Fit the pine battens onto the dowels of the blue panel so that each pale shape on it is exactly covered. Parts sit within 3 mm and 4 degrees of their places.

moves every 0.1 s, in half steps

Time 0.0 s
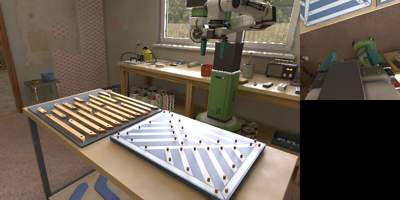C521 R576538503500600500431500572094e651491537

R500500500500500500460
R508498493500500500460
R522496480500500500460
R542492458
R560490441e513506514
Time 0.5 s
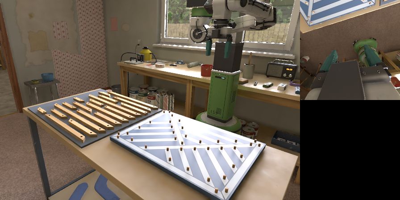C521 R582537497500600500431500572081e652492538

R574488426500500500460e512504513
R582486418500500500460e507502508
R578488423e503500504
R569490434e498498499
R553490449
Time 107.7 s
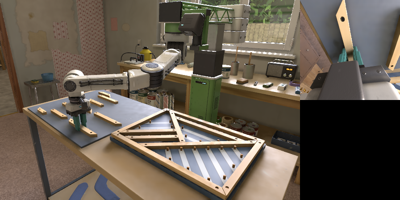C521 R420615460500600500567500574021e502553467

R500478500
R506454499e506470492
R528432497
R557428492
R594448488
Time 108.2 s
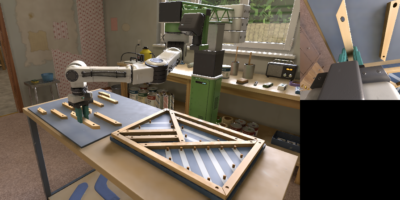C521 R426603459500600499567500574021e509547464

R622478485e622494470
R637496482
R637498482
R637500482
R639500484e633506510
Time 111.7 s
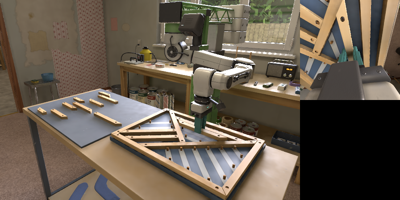C521 R554609443500600500567500574021e614552500

R500512500
R500514500
R500514500
R500512500
hold
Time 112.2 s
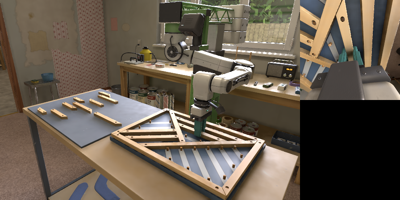C521 R554612443500600500567500574021e614554500

hold
R499502502500500500510
hold
hold
hold
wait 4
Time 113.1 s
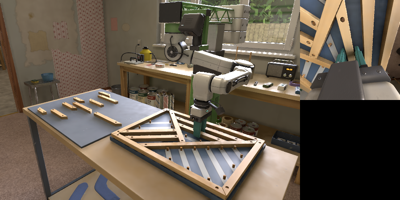C521 R554613443500600500567500574031e614554500

R500478500
R496456502e501470493
R468442511
R437442521
R404462533
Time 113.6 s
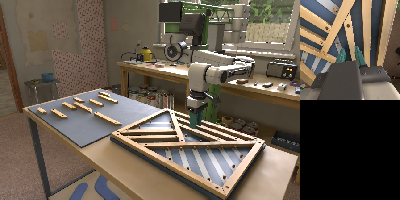C521 R547602445500600500567500574031e612548496

R383484540e446496436
R371498545e434502429
R371500545e421506426
R372500544e412506427
R372500544e403506429
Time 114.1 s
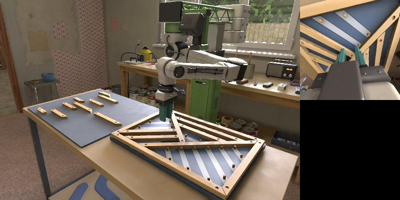C521 R515600456501600500567500574031e594549478

R372500544e396508434
R372500544e387506440
R372500544e379502446
R371498545e374502455
R372498544e371500466
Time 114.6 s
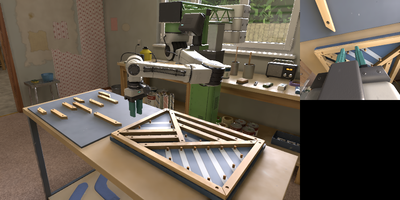C521 R481600468501600500567500574031e562550463

R376500542e372502477
R390500537e388500487
R410498533e407498494
R436498523e434496499
R455500515
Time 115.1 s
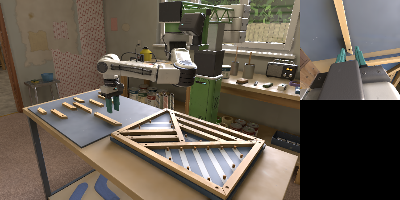C521 R454600477501600500567500574031e534549459

R477500507
hold
hold
hold
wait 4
R487510513500500500505
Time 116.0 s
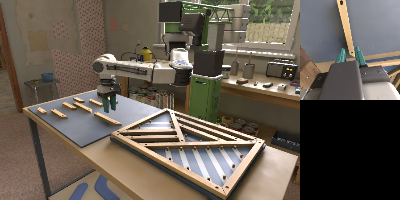C521 R451600478500600500567500574031e531549459

R473524527
R464546535
R464560532
R477558520
R491546508
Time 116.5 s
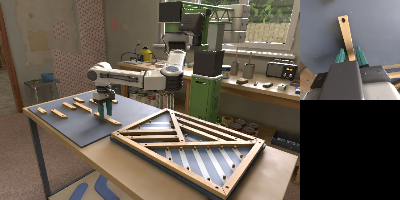C521 R444612485501600500567500574036e523556462

R499524502
R502508501
Re504494498
hold
hold
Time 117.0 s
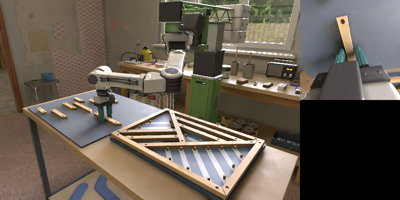C521 R444615485500600500567500574036e523557462

R500500500500500500464
hold
hold
R500498500
hold
hold
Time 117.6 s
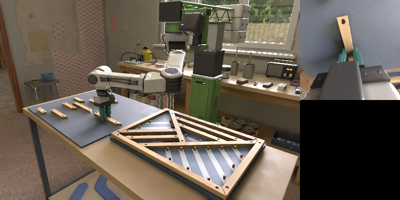C521 R444615485500600500567500574021e523557462

hold
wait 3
R500478500
R503454497
R521432481500502500500
R544428461500506500500
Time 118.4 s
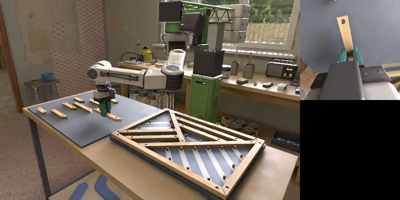C521 R444609484500600500567500574021e525553461

R571448437500512500500e582466487
R591478419500518500500e606480493
R604496409500522500500e617492502
R604500409500524500500e613496509
R602500408500524500500e601492515
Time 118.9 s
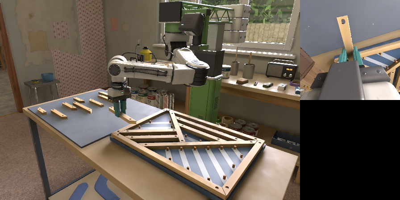C521 R469600463499600500579501562021e551549460

R602498408500526500500e595492520
R604498406498528499500e586500523
R602500408498530499500
R602500408498530499500
R602498408500530500500
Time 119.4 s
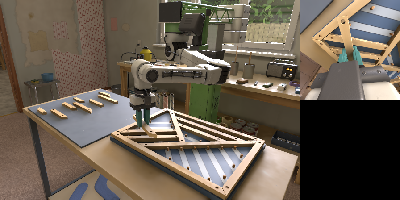C521 R493601441500600500591500542021e573548466

R604500409500530500500
R604500409498530499500e536506519
R602498408498528499500
R601500409498524499500
R601500409498522499500
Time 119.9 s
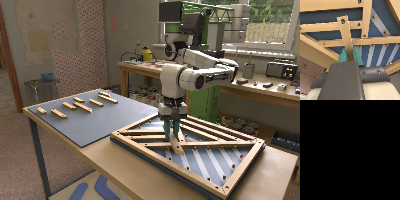C521 R520600416500600500598500518021e583548471

R597502411497518500500
R587508421499514502500
R570516436498508499500
R544524458
R519528479498502499500
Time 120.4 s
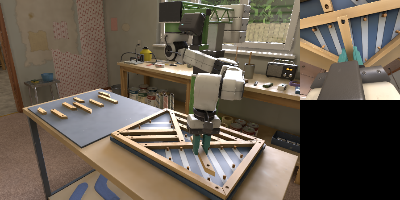C521 R544604396500600500600500506021e581548470

R506520492e497504500
R500508497e498496499
hold
hold
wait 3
R497498500
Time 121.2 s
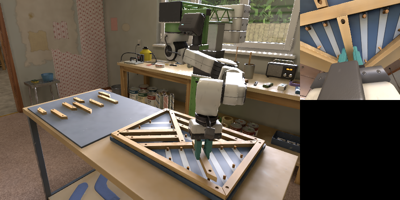C521 R545607395500600500600500505021e580548469

hold
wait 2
R502500501
R502504501
R502508501
R502510501
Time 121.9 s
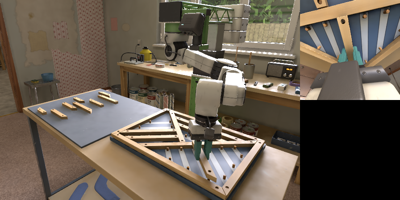C521 R544607395500600500600500505021e580548469

R502510501
R499512502
R497514500
R497514500
R500512500
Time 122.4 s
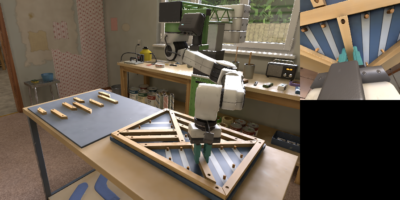C521 R544611395500600500600500505021e580550469

R500510500
R500506500
hold
hold
R500500500500500500510
hold
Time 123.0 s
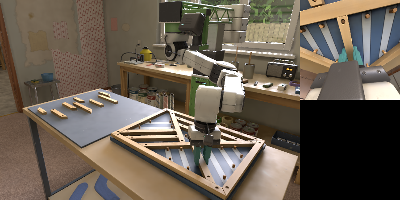C521 R544612395500600500600500505021e580551470

hold
hold
hold
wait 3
R499478502
R496456505
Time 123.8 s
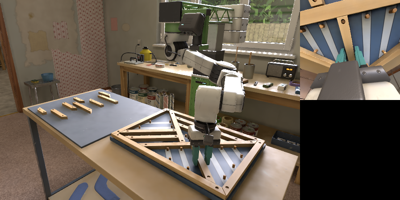C521 R544611395500600500600500505031e580551469

R474442523500496500500
R447444547500494500500
R420462571500492500500
R405484586500488500500
R398498592502486501500
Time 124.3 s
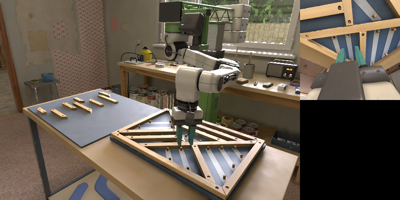C521 R532600406500600499600500510031e583549471

R398500592502484501500e484518495
R396502594502482501500e478510490
R396502594502482501500e466514485
R396500594502482501500e454518481
R396498594502482501500e445516479
